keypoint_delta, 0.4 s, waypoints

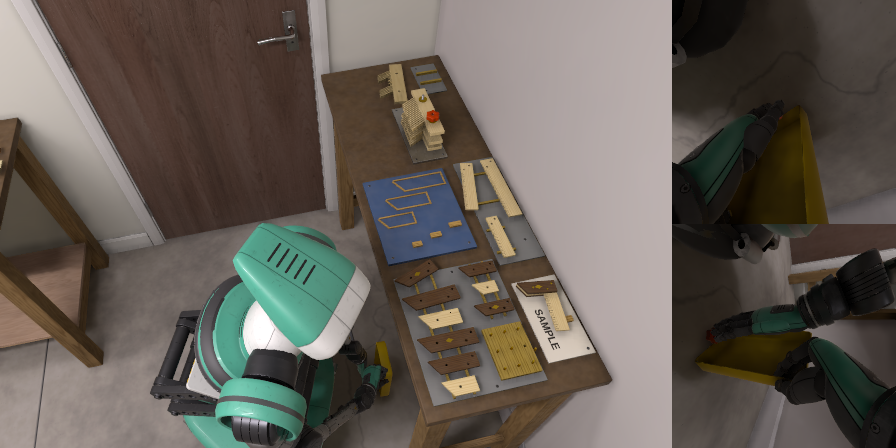R 97 1832 643, 66 72 18, -23 -3 97, 0, tips 14 40 124, 23 52 124, 6 51 124, -10 43 56, -22 42 51. L 94 1911 729, 87 48 8, 46 -87 18, 30, tips 55 -104 74, 26 -144 97, 5 -154 102, -18 -145 98, -40 -123 85. Base. Camera 2033, -3 81 59, 100 4 0

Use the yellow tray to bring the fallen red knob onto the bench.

R500503498500500499500500499t506536480i497487494m498482488r500500500l501499501 L488499500499504501498503500t500500500i500500500m500500500r500501501l500500500 B500500500
